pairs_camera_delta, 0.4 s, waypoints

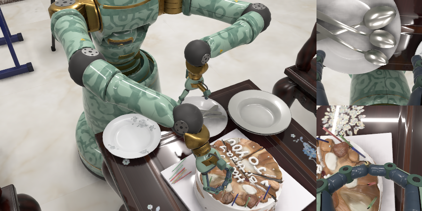R 138 177 645, 48 86 20, -80 51 -32, 0, tips 0 -6 85, 0 4 85. L 100 -10 902, 0 71 70, -89 31 -32, 83, tips 0 50 96, 0 -49 97. Camera 728, 0 -72 -70

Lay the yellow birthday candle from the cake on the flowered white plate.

R: position x=-2 y=-29 z=-24 rotation rx=-0.1 ry=+0.1 rz=+0.0 thumb thumb_x=+0 thumb_y=+4 thumb_z=-3 index index_x=+0 index_y=-6 index_z=-4 | L: position x=+0 y=+0 z=+0 rotation rx=+0.0 ry=+0.1 rz=+0.0
